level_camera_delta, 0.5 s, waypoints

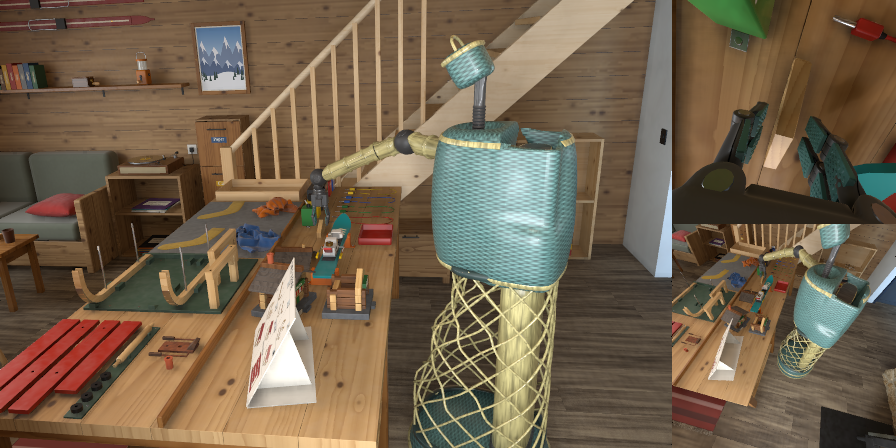R -112 888 2672, 0 100 1, 99 0 -14, 52. Base. Camera 951, -1 32 95, 100 4 0

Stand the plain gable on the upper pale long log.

R500500500500500500462 B500500500
